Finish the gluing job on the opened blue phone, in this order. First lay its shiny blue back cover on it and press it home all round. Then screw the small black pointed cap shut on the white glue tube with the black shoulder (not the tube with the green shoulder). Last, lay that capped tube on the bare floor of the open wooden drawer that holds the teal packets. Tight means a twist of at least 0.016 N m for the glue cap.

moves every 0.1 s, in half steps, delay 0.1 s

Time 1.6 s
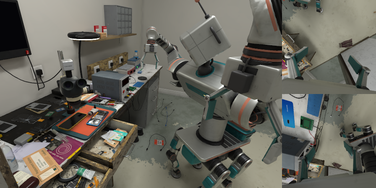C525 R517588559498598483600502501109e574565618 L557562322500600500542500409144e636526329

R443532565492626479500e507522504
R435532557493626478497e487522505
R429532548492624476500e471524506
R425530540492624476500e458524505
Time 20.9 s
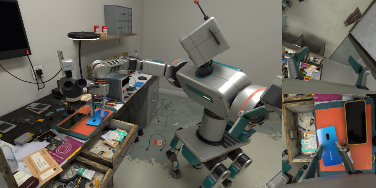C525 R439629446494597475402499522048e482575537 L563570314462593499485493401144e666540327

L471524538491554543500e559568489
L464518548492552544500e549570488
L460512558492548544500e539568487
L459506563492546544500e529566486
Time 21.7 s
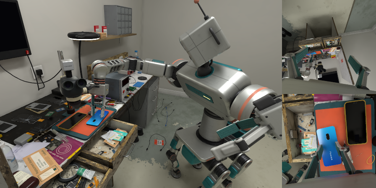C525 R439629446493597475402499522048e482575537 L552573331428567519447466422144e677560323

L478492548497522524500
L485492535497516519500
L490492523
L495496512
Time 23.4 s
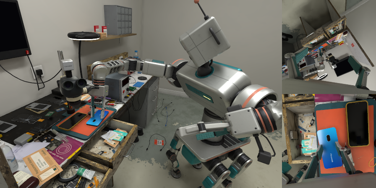C525 R439631444494596474402500521048e481577536 L538583348420551531441439447144e668577314

L425522559471526525500
L418506563470526527500
R500508500 L410486572469528525500
R500502500 L404470578468528523500
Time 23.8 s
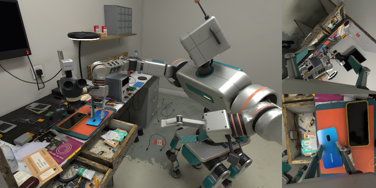C525 R439631444494596474402500521048e481577535 L526587357418545536444424467144e646600309

R500494500 L403462588467528521500
R499486499 L405464598468526523473
R497484489497500500500 L413478610471526522500
R495486473493500502500 L422498615474526522460
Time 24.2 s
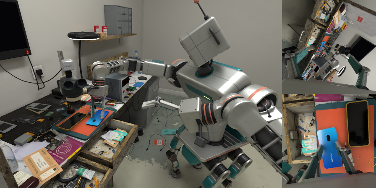C525 R439630444495597475402500521048e481576535 L512583369419543540449415487144e624605309

R491494457487500502500 L430520621478524521460
R488502445483500504500 L437540622482524519460
R488506451486500503500 L446552621485522516473
R493510464489500503500 L454562621488520516468e427542541
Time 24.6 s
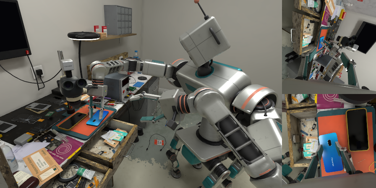C525 R438629437493595468402500521048e481578532 L499585391421539547460409508072e601609315

R496518480 L463566615489518515500
R498522490 L468568606493516513485
R498518496 L474558587495514512500
L482548567496512507500
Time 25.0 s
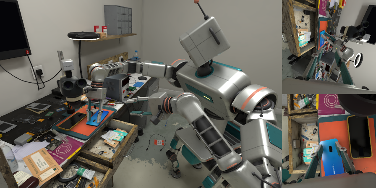C525 R437630434492593465402500521048e481580531 L492595409423536553469407518042e591616322

R499508499 L488532543
R500502497 L494518522
R500494497
R500486500
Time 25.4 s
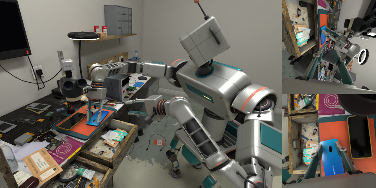C525 R437630434492593465402500521048e481580531 L490600416424535555472406520042e588619325

R502486513503500500500 L500500500
R507488531507500498500
R514496559514500497500
R519500586520500496500
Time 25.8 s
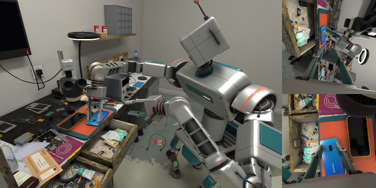C525 R438628436493594467402500521048e481578533 L490600416424535556472406520042e588619325

R521502598522500493500
R521502598522500493500
R517508576520500493500
R512514552514500497500
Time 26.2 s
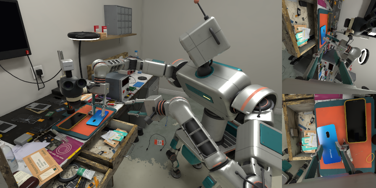C525 R441629451495597478402500521048e482575541 L490600416424535556472406520042e588619325

R507520528
R503522514504500498500
R503520506
hold
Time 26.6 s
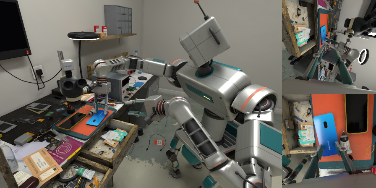C525 R442631456496598482402500521048e482575543 L490600416424535556472406520042e588619325

R500510503
R500502503
R500494503
R500486503
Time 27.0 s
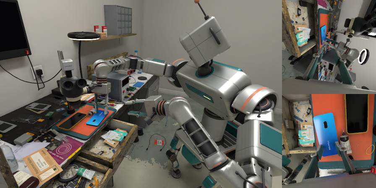C525 R442631456496598482402500521048e482575543 L490600416425535556471406520042e588619325

R499474504
R497464503
R479466505497500500500
R456474506493500502500
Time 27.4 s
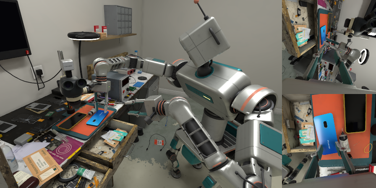C525 R442627457496598482402500521048e483572543 L490600416424535555472406520042e588619325

R435488506490502502500
R428496505489502503500
R434502504489502503500
R445502504
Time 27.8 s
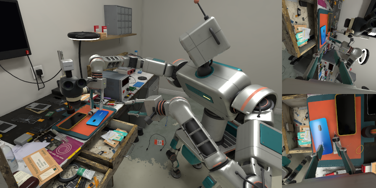C525 R432624457496597477402501522048e482573541 L490600416424535555472406520042e588619325

R463502504494500503500
R480502501
R492502500
hold
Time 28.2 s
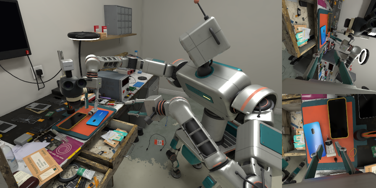C525 R426625458494596474402500522048e482574540 L490600416424535555472406520042e588619325

hold
hold
R498510496500502500500
R495522490
R495530487
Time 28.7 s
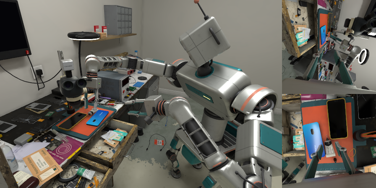C525 R426625458494596474403500522048e482575539 L490600416424535556472406520042e588619325

R497530489499502499490
R495520493
R494510497
R494504500500500500500
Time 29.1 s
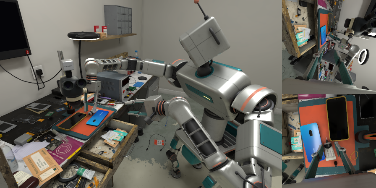C525 R425629456494596474403500523038e482576538 L490600416424535555472406520042e588619325

R493504502
hold
hold
R497508500
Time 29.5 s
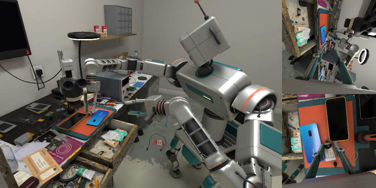C525 R424630456495596474403501523038e482577538 L490600416424535556472406520042e588619325

R497512500
hold
R499510501
hold
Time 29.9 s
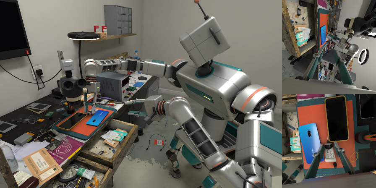C525 R424631456494596474403501523038e481578538 L490600416425535556471406520042e588619325

hold
hold
R500502500500500500494
hold
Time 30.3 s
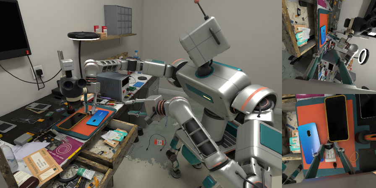C525 R424631456494596474403500523038e481578538 L490600416424535556472406520042e588619325

hold
hold
hold
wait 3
R504486498
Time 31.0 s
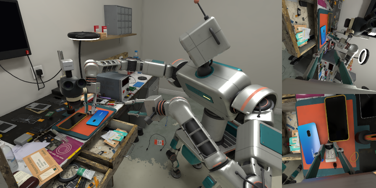C525 R424631456494596474403500523033e481578538 L490600416424535556472406520042e588619325

R514472497
R539456490
R567448483
R592444465500504494500
